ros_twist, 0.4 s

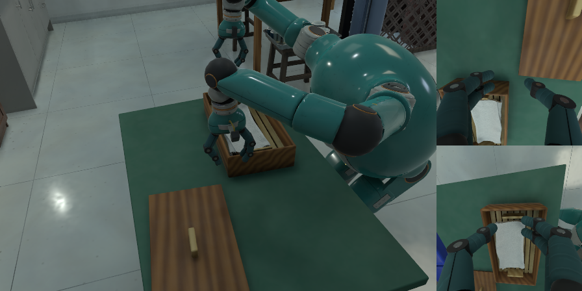R 397 -248 188, 9 0 -100, -100 0 -9, 40, tips 0 -29 146, 12 28 146, -12 28 146. L 509 212 137, -7 0 -100, 100 -2 -7, 50, tips 0 35 145, 12 -33 147, -12 -33 147. Base. Camera 673 906 714, -15 -78 -60, -97 22 -4

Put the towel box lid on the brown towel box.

right_twist: {linear: {x: 0.006, y: -0.019, z: 0.006}, angular: {x: 0.00, y: -0.01, z: 0.00}}
right_gripper: {position: 0.040}
right_thumb: {thumb_x: 0.000, thumb_y: 0.000, thumb_z: 0.000}
right_index: {index_x: 0.000, index_y: 0.000, index_z: 0.000}
right_middle: {middle_x: 0.000, middle_y: 0.000, middle_z: 0.000}
left_twist: {linear: {x: 0.157, y: 0.180, z: -0.012}, angular: {x: 0.00, y: -0.05, z: -0.03}}
left_gripper: {position: 0.051}
left_thumb: {thumb_x: 0.000, thumb_y: 0.000, thumb_z: 0.000}
left_index: {index_x: 0.000, index_y: 0.000, index_z: 0.000}
left_middle: {middle_x: 0.000, middle_y: 0.000, middle_z: 0.000}
cmd_vel: {linear: {x: 0.000, y: 0.000}, angular: {z: 0.000}}
